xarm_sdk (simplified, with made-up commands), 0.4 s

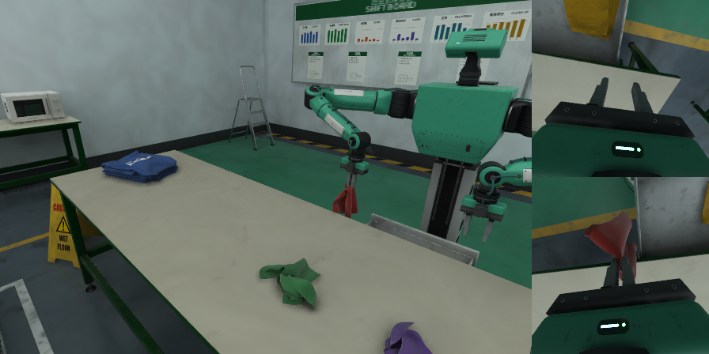R 395 -290 920, 0 -8 -100, 1 100 -8, 7. L 460 204 912, 6 3 -100, 0 100 3, 44. Base. Camera 1563 296 1459, -67 -64 -37, -69 72 0
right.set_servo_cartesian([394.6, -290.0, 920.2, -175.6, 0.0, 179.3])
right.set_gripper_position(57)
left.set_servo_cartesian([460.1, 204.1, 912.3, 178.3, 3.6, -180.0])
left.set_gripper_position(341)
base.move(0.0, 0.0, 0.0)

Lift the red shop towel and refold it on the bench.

right.set_servo_cartesian([381.5, -296.2, 868.5, -172.3, -0.4, 179.2])
right.set_gripper_position(35)
left.set_servo_cartesian([460.2, 204.4, 912.1, 178.4, 3.6, -180.0])
